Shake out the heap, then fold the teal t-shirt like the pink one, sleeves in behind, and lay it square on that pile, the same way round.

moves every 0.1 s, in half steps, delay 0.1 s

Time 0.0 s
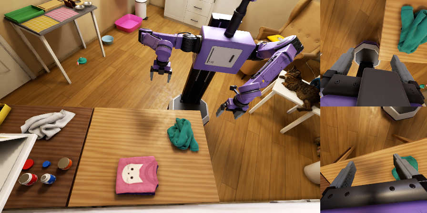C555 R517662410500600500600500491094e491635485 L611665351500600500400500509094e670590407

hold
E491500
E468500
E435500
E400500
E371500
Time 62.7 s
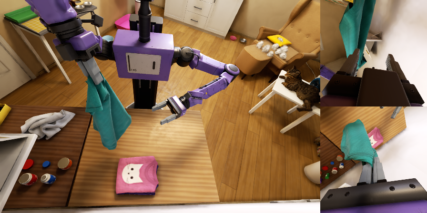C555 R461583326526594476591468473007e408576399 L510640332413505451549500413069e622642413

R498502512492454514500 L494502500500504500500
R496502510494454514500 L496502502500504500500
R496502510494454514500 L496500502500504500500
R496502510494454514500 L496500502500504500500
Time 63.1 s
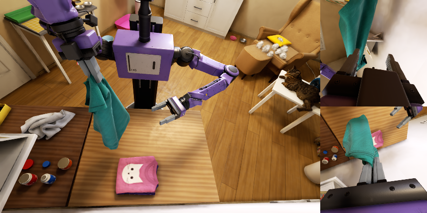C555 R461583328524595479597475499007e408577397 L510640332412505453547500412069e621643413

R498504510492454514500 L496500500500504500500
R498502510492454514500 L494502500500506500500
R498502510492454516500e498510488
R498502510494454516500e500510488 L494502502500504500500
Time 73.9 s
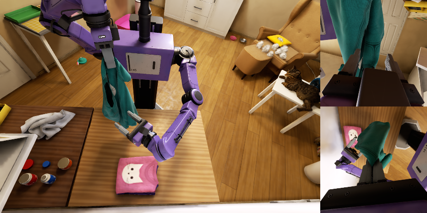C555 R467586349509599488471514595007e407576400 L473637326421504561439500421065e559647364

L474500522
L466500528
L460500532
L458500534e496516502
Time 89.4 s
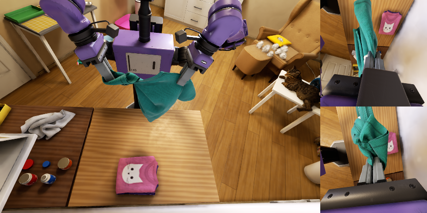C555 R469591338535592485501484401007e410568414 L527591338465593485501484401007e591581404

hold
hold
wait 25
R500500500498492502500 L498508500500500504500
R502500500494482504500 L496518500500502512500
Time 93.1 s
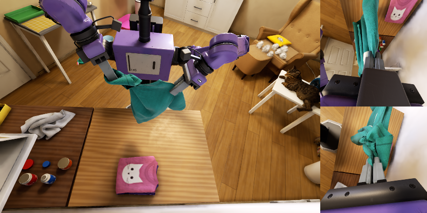C555 R470590338535593485547469417007e407571411 L522605338440580490503489401007e604593404

R508496502470418512500 L468552498506502532500e532554492
R508498502470416512500e486520472 L466552498504502532500
R506498502470416512500e486520470 L462552498504502532500
R506498502468416514500 L458552496504502534500
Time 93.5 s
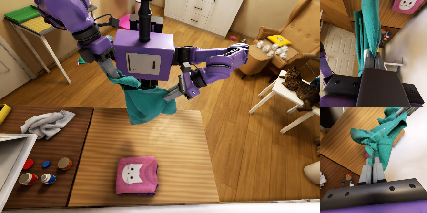C555 R471590338535593485580462454007e405573407 L516613337426567493503493400007e609601402

R506496502468416514500 L454550496504502534500
R508496504468416514500 L452550494504502534500
R508496504468414512500e494522474 L448548494504504534500
R508498502468414512500e492522472 L446548494504504532500
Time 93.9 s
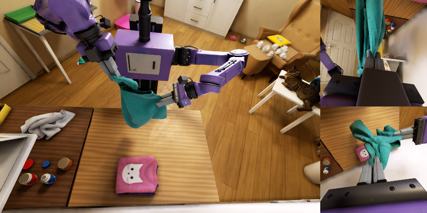C555 R472589339534593485594466504007e403576403 L509622337415552496503496400007e611608400

R506498502468414512500e494524472 L450540494504502528500
R506498502468416512500 L460532496504500522500
R508496504468416512500
R508496504468416512500 L494508502
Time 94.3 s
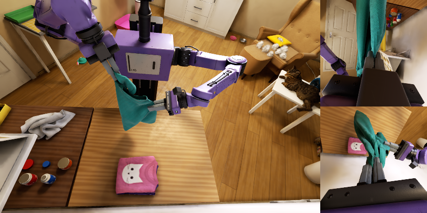C555 R474589339535593486581478554007e402579398 L500629336407537498502499400007e611614396

R508496504468416514500e502520474 L504500502
R508498502468416514500e502522472 L506498502
R508498502468416514500e504522472 L506498502
R508498502468416512500e504520474 L506498502500502500500
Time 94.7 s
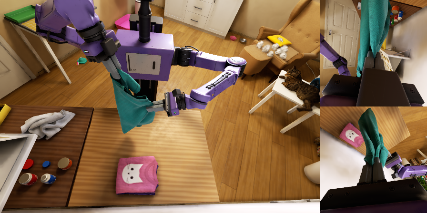C555 R475589339535593485546497589007e402583394 L500630336406535498502500400007e611616396

R508498502468416512500e504522474 L506498504
R508498504468416512500e506522474 L506498504
R506500502468416514500 L506498504
R506500502468416514500 L506498502
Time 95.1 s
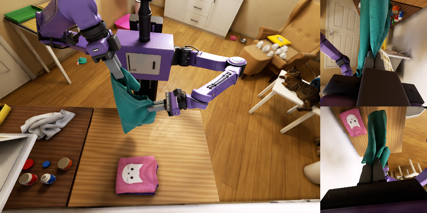C555 R476588340535592485499516599007e403586390 L501630337406535499501500400007e612616396

R508500502468416514500 L508496502
R508500504468416512500e510524474
R508500504468416512500e512526472 L506498502
R508500504468414512500e514528472 L506498502
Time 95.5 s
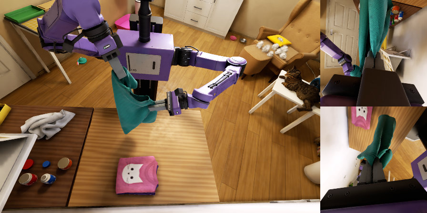C555 R477588340535593485451531582007e405589386 L502630337406535499501500400007e612616397

R508500502468416512500e516524474 L506498502
R508500502468416514500 L506498504
R508500502468416514500e512514486 L506498504
R506500502468416514500e508506492 L506498504
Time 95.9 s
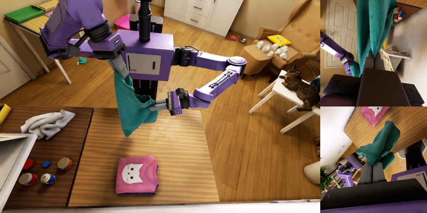C555 R479588340535593485418538542007e407594382 L503629337406535499501500400007e613616398

R506500502468416512500e504502496 L508498502
R506498502468416512500e504500498 L506498502
R508500504468414512500e504500498 L506498502
R508500502468414512500e506500498 L506498502
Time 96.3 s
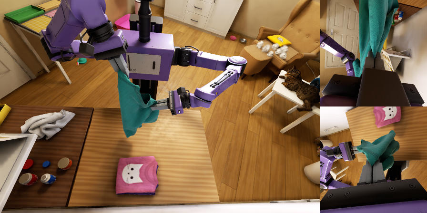C555 R480588341535593485406534491007e408595380 L504629338406535499501500400007e613616399

R508500504468414512500e504500498 L506498504
R508500502468416512500e504498500 L506498504
R506498502470422512500e506500498 L506498504
R506498502472428512500e506500498 L506498502
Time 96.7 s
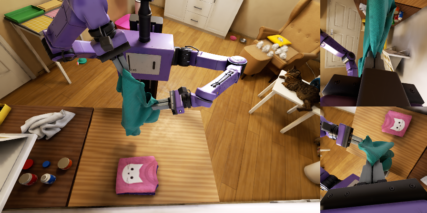C555 R481588341535593486421521442007e409595380 L505629338406535499501500400007e614617400

R504498502476438510500 L506498502
R504500502480450508500e502502498 L506498502
R502500502488468504500
hold
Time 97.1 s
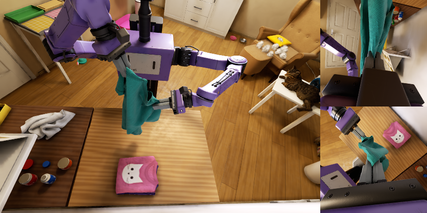C555 R482588341535593485448506415007e410595379 L506628338406535499501500400007e614617400

hold
hold
hold
hold
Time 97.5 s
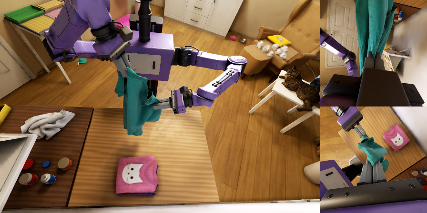C555 R482588341535593486454503411007e410595380 L506628338406535499501500400007e614617401

R500500500
hold
hold
hold
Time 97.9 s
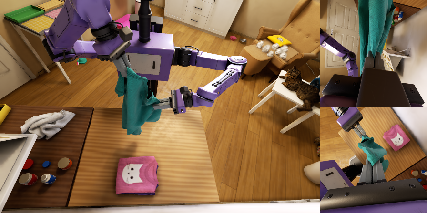C555 R482588341535593486454503411007e410595379 L506628338406535499501500400007e614617401

hold
hold
hold
hold
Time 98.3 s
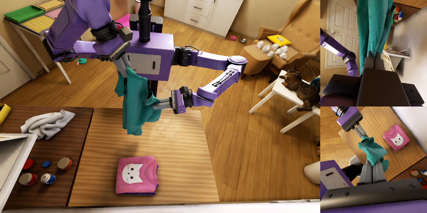C555 R482588341535593486454504411007e410595379 L506628338406535499501500400007e614617401

hold
hold
hold
hold
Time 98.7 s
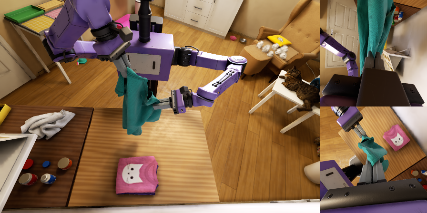C555 R482588341535593486454504411007e410595379 L506628338406535499501500400007e614617400

hold
hold
hold
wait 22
R502500500498498500500 L514496500498498496500
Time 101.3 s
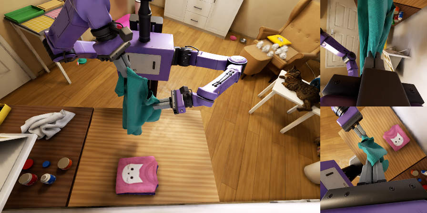C555 R482588341535593486454504411007e410595379 L506628338406535499501500400007e614617400

R506500500496494502500 L530492502498498488500
R512502498496490504500 L554486502496498480500
R518502498494488504500 L568480502496498472500
R520504498494486504500e514494500 L578474502494496468500
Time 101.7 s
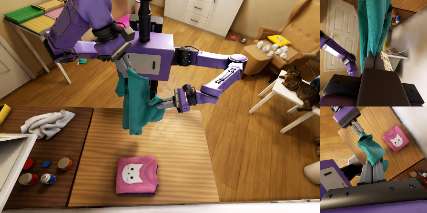C555 R483589341534593485457501410007e411595379 L512627338409541498502498400007e615616403

R520504498492486504500e510494502 L580472500494496466500
R518504496492486504500 L576468502494496466500
R518504498492486504500 L574466502494496466500
R518504496492486504500 L570462502494496466500
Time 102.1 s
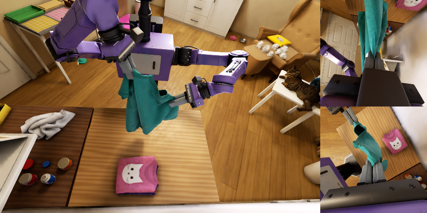C555 R487589340533593484465497407007e413594379 L525622338418557494503494400007e617613408

R518506496492486504500 L568460502494496466500e494476508
R518506496492486504500 L566456502494496464500e490472502
R518506496494484504500 L562454502494496464500
R518506496492484504500 L560452502494496462500
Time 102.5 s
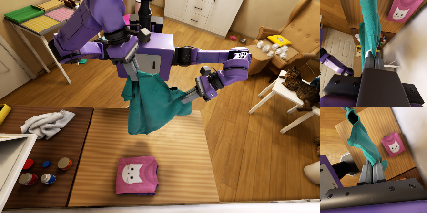C555 R490590340532593483473492404007e416595378 L537616339431572489504489401007e616609410

R518506496492484504500 L558448502494496462500
R518508496492484504500 L558442502492498462500
R518508496492484504500 L556438502492498464500
R518508494492484506500 L552434502492496464500
